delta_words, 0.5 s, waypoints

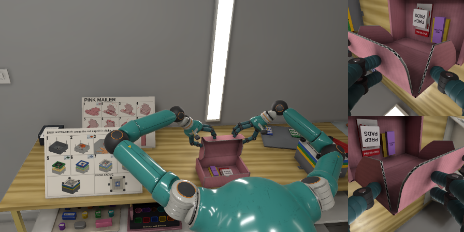R 346 732 1149, -69 72 1, -71 -68 -19, 62, tips 0 -40 146, 12 39 147, -12 39 147. L 178 732 1118, 65 72 25, -73 68 -6, 61, tips 0 40 145, 12 -39 147, -12 -38 146. Base. Camera 944, 1 48 88, 100 -3 0

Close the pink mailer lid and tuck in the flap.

R left 3 down 6 near 10 tipaway 4 ccw 5 tipright 5 close 1t500500500i500499499m500500500 L right 6 down 6 near 9 tipaway 2 cw 5 tipleft 5 open 1t500500500i500500499m500500500 B500500500
